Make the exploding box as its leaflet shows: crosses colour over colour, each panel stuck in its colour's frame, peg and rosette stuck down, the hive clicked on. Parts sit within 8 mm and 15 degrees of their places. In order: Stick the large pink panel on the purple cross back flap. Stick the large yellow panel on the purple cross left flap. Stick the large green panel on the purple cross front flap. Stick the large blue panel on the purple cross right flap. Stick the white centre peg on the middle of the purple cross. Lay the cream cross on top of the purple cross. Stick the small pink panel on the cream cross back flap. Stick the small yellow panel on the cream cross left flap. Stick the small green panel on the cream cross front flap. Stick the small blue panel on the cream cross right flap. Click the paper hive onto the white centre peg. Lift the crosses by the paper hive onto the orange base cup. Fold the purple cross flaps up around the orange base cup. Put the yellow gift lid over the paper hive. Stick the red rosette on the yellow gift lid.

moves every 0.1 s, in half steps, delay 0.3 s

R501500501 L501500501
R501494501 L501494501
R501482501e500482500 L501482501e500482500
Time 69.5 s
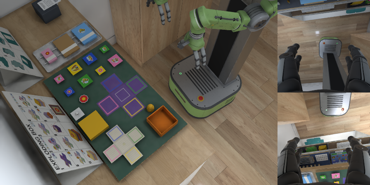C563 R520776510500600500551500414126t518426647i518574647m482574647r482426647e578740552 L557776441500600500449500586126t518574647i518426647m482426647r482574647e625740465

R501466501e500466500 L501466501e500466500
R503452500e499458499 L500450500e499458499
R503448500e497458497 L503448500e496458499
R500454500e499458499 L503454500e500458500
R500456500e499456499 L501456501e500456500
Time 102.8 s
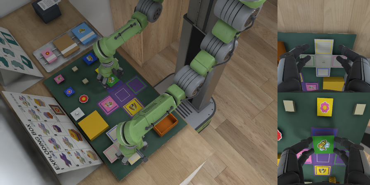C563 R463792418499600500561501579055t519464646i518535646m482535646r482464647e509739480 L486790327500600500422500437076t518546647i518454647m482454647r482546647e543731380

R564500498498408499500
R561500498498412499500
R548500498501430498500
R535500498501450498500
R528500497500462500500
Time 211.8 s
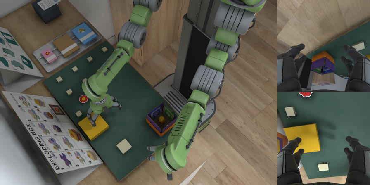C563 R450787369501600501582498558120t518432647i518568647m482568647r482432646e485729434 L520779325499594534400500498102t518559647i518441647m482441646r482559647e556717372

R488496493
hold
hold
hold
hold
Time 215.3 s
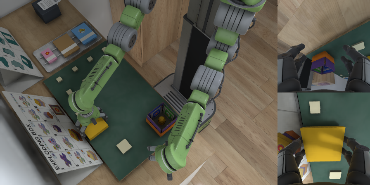C563 R440795362500600500577500564100t518440648i518556647m482556647r482442646e479723428 L520779325499594534400500498102t518559647i518441647m482441646r482559647e556717372

R596450509
R600454507
R600458507
R602466509
R605476508
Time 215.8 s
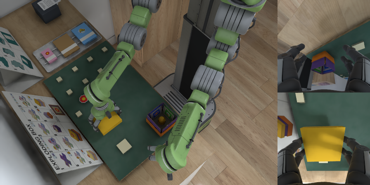C563 R459781363499600500577501564100t518440648i518556647m482556647r482442646e489729433 L520779325499594535400500498102t518559647i518441647m482441646r482559647e556717372

R607486508
R609494506
R609500506
R609502506
R607502508
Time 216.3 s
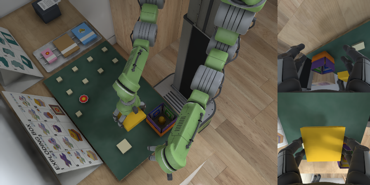C563 R489774365499600500577501564100t518440648i518556647m482556647r482442646e505731438 L520779325499594534400500498102t518559647i518441647m482441646r482559647e556717372

R602502509
R579502508
R555502506
R527502504
hold
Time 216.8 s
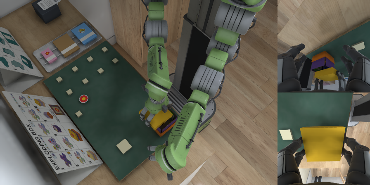C563 R516775366499600500577501564100t518440648i518556647m482556647r482442646e515731441 L520779325499594534400500498102t518559647i518441647m482441646r482559647e556717372

hold
R499498504498500499500
hold
hold
R504498511492500501500
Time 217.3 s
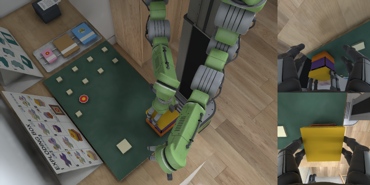C563 R519775366500600500577500564100t518440648i518556647m482556647r482442646e516731441 L520779325499594534400500498102t518559647i518441647m482441646r482559647e556717372

R506500518484500500500
R504504517482500500500
R503506513483500502500
R502506507489500501500
R500504503496500502500
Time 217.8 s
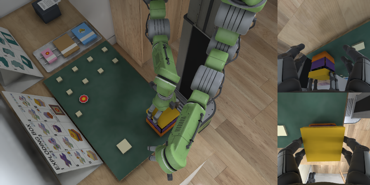C563 R520776368500600491577506563100t518440648i518556647m482556647r482442646e516736448 L520779325499594534400500498102t518559647i518441647m482441646r482559647e556717372

R498502496
R499500492
R499498492
R499500492
R499504494506500499500
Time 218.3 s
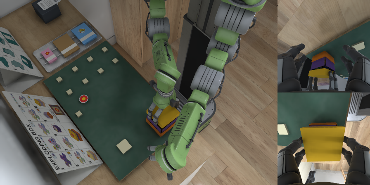C563 R520777367499599486577510563100t518440648i518556647m482556647r482442646e517738450 L520779325499594534400500498102t518559647i518441647m482441646r482559647e556717372

R500506497510500498500
R500506500513500497500
R500508500514500499500
R501510498511500499500
R500510500508500499500
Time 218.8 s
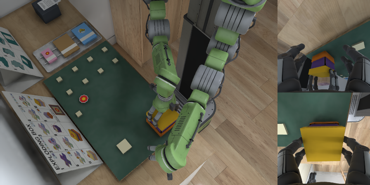C563 R520778366500600493577505563100t518440648i518556647m482556647r482442646e516735445 L520779325499594534400500498102t518559647i518441647m482441646r482559647e556717372

R500512503
R500514503502500501500
R500512503
R500508503
hold
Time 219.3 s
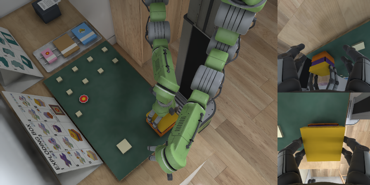C563 R519782365500600500577500564100t518440648i518556647m482556647r482442646e516734441 L520779325499594534400500498102t518559647i518441647m482441646r482559647e556717372

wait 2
Ri500498500m500497500r500504500
Ri500500501m500500501r500500501
R500500503t500499500i500501500m500501500r500499500
Rt500498500i500502500m500502500r500499500
Rt500497500i500502500m500502500r500498500
Rt500496500i500503500m500503500r500497500
Ri500505500m500505500r500496500
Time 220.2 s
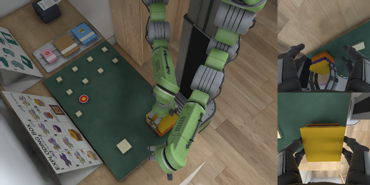C563 R519783365500600500577500564102t518440648i518557647m482557647r482440646e516734441 L520779325499594534400500498102t518559647i518441647m482441646r482559647e556717372

hold
Rt500500499
Ri500502499m500502499
R500488503
R500468503
R485454509t500507500i500495500m500495500r500506500
R456454518t500513500i500489500m500489500r500512500
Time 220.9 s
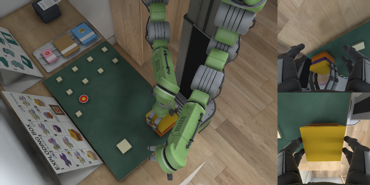C563 R520783365500600500577500564111t518436647i518563647m482563647r482436646e516734441 L520779325499594534400500498102t518559647i518441647m482441646r482559647e556717372

R430468525i500488500m500487500r500513500
R418486531t500507500i500488500m500488500r500513500
R414498533t500504500i500488500m500487500r500513500
R412504531t500504500i500488500m500487500r500513500
R413508530t500505500i500488500m500488500r500512500
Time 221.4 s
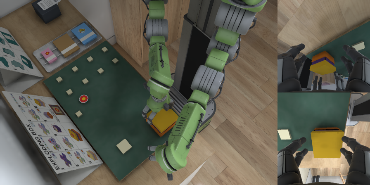C563 R509774369500600500577500564089t518448647i518553646m482552646r482448646e512732444 L520779325499594534400500498102t518559647i518441647m482441646r482559647e556717372

R416512529t500508500i500488500m500488500r500512500
R416514532t500509500i500489500m500495500r500505500
R415516531t500509500i500495500m500495500r500505500
R415518531t500511500i500496500m500496500r500503500
R415520531t500502500i500497500r500504500
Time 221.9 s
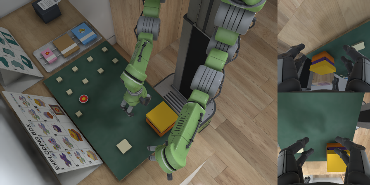C563 R489776375500600500577500564067t518454647i518537647m482536646r482464646e505734448 L520779325499594534400500498102t518559647i518441647m482441646r482559647e556717372

R416520532500502500500t500503500i500491499m500491499r500509499
R418520531t500504500i500499500m500499500r500501500
R416518529t500504499i500497499m500497499r500503499
R415520531t500507499i500496499m500495499r500504499
R416520529t500502500i500503500m500502500r500498500
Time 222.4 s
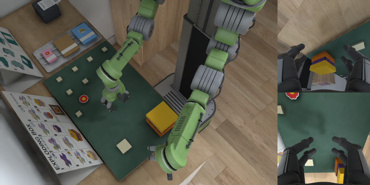C563 R466781383501600500577500563048t518465647i518529646m482529646r482471646e497737451 L520779325499594534400500498102t518559647i518441647m482441646r482559647e556717372

R418520531i500504501r500496501
R418518531m500505501
R415518531
R425516529
R440512523
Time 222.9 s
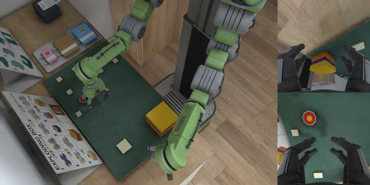C563 R441787391501600500578499563042t518471646i518529646m482528646r482471646e486738452 L520779325499594534400500498102t518559647i518441647m482441646r482559647e556717372

R462508515
R484502507
hold
hold
hold
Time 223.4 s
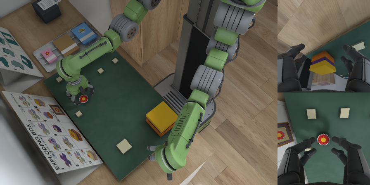C563 R425791397501600500578499563043t518470647i518530647m482530646r482470647e479736452 L520779325499594534400500498102t518559647i518441647m482441646r482559647e556717372

hold
hold
R502498501
hold
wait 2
R502512504
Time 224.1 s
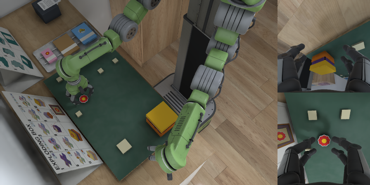C563 R426791396500600500578500563043t518470647i518530647m482530646r482470647e479736452 L520779325499594534400500498102t518559647i518441647m482441646r482559647e556717372

R502528504
R502536504
R503532503
R503520503
hold
hold
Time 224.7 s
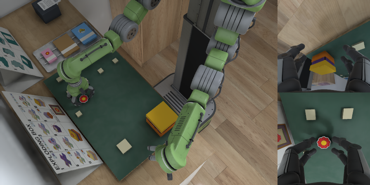C563 R426797397500600500578500563043t518470647i518530647m482530646r482470647e480738452 L520779325499594534400500498102t518559647i518441647m482441646r482559647e556717372

Rt500503500i500497500m500497500r500503500
Rt500505500i500495500m500492500r500505500
R500500503i500495500m500495500
Rt500505500i500495500m500495500r500505500
Rt500505500i500495500m500495500r500505500
Ri500495500m500496500r500505500
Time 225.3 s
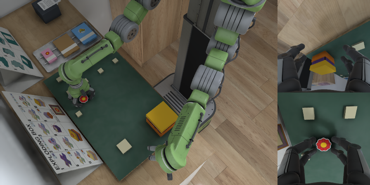C563 R426798397500600500578500563037t518474646i518527647m482526646r482473647e480738452 L520779325499594534400500498102t518559647i518441647m482441646r482559647e556717372

Rt500503499i500495499m500496499r500505499
Rm500496499
hold
hold
Rm500498499
